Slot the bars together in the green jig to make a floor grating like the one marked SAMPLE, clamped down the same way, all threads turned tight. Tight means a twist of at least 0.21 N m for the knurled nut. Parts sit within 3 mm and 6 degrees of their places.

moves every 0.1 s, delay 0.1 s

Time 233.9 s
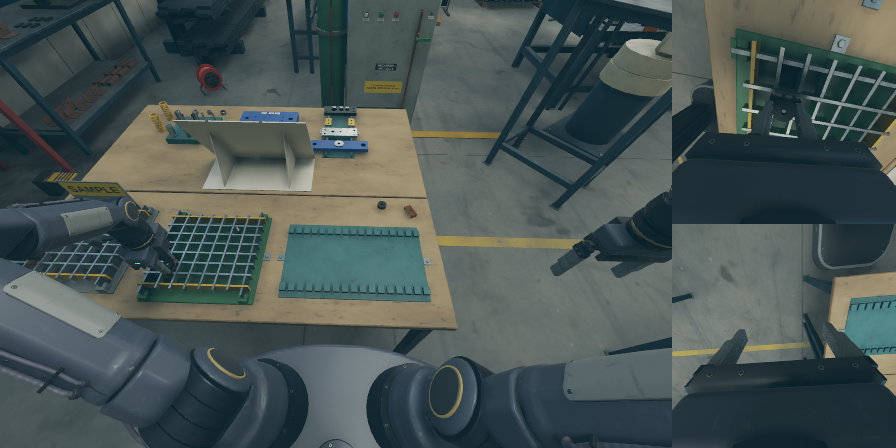C553 R624618311500600500400500502110e580533252 L380666338500600500510500599031e392556280

L502499499500552499500
L502499499500553500500
L502499499500552500500
L501499499500542500500
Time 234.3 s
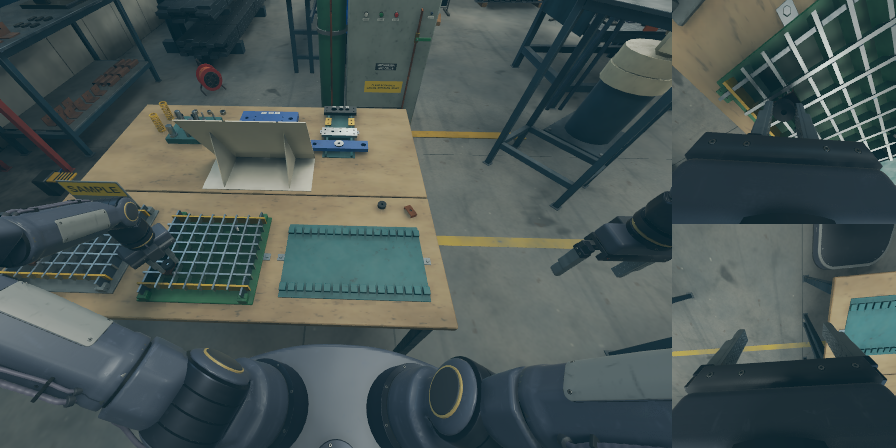C553 R624617311500600500400500502110e580533252 L380666338500600500570500571031e390558277

L501499499500520499500
hold
hold
L501499499500500500510
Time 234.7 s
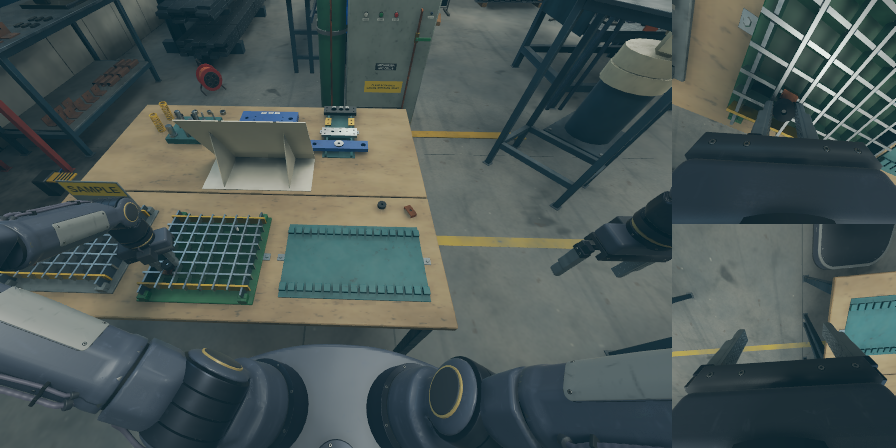C553 R624617311500600500400500502110e580533252 L380666338500600500592500540031e388559276

hold
hold
L501499499
L500499499500496500500
L500500499500478500500
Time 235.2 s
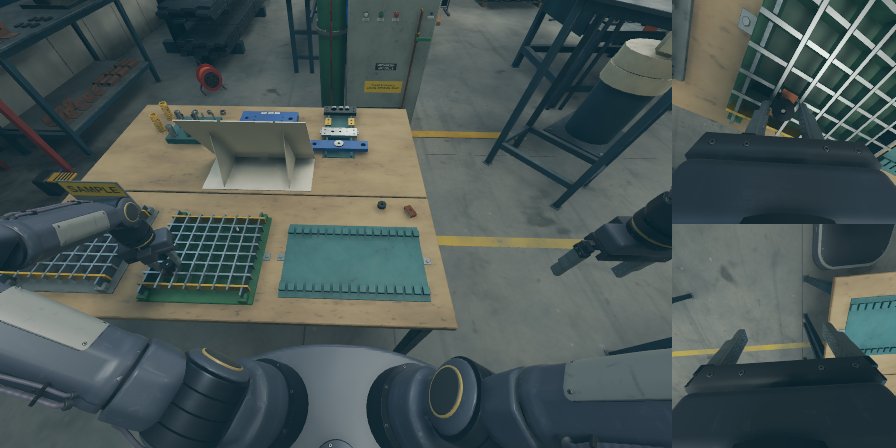C553 R624617311500600500400500502110e580533252 L380666338500600500592500540041e388559276

L500500499500459500500
L500499499500449500500
L500499499500448500500
L500499499500448500500
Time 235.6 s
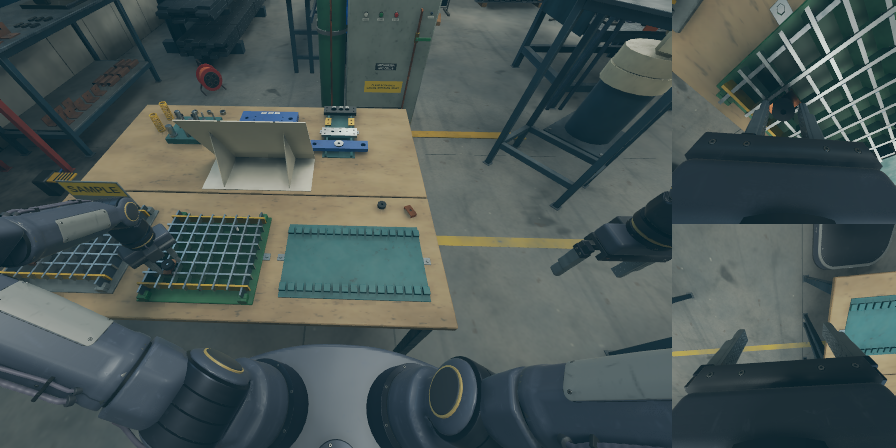C553 R624617311500600500400500502110e580533252 L380666338500600500552500585041e391557279

L500499499500448500500
L500499499500447500500e506495505
L501499499500447500500
L501499499500448500500
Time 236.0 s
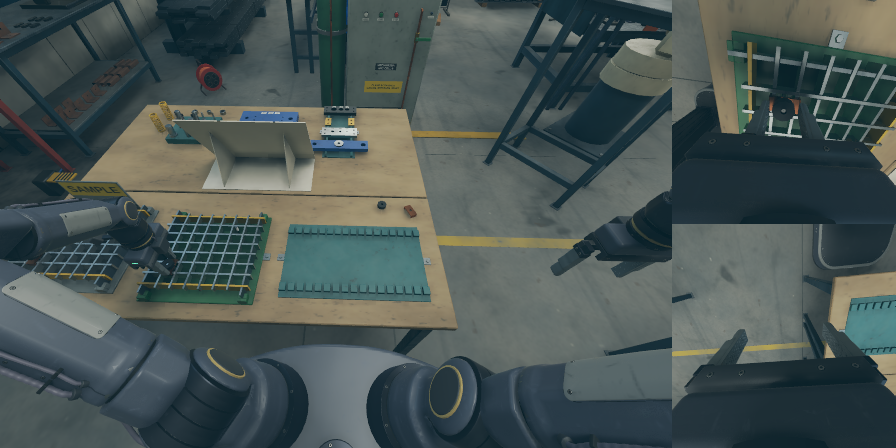C553 R624618311500600500400500502110e580533252 L380666338501600500476500597041e394555282

L500499499500448500500
L500499499500447500500
L500499499500448500500
L500499499500448500500
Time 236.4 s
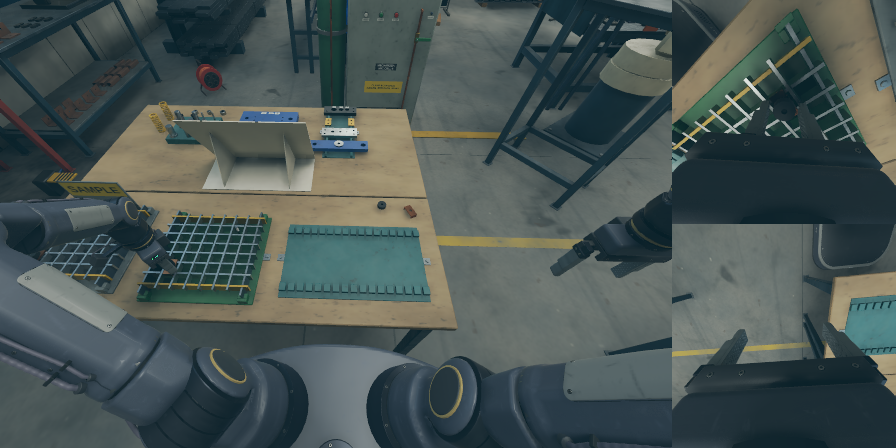C553 R624618311500600500400500502110e580533252 L380666338500600500415500553041e398552285

L500499499500447500500
L500500499500448500500
L500500499500447500500
L501500499500447500500e507498506
